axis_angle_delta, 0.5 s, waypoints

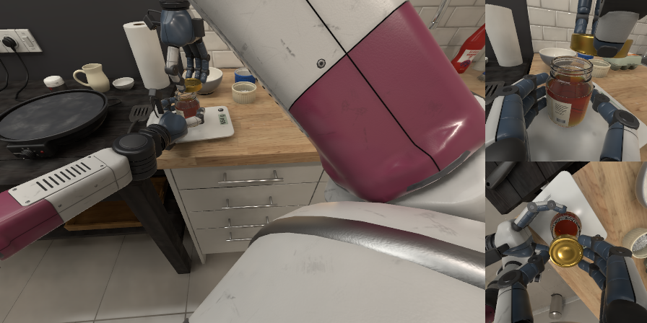R 628 -355 152, 0 0 -100, 32 -95 0, 52, tips 0 -35 144, 23 27 146, 0 35 147, -23 26 146. L 653 -340 62, 49 -86 -13, -87 -50 0, 64, tips 0 45 145, 23 -35 147, 0 -37 147, -23 -36 147. Camera 193 -61 361, 47 -54 -70, -75 -66 0

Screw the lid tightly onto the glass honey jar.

right position: 1.3 0.4 -0.5; rotation: 0.36 -0.93 0.00 4.1; gripper: 3.8; thumb: 0.0 2.3 -0.6; index: 0.0 -0.9 -0.2; middle: 0.0 -2.0 -0.4; ring: 0.0 -0.8 -0.1
left position: 0.0 0.0 -0.1; rotation: -0.57 0.82 -0.02 0.1; gripper: 4.9; thumb: 0.0 -2.5 -0.4; index: 0.0 1.4 -0.2; middle: 0.0 1.5 -0.2; ring: 0.0 1.4 -0.2
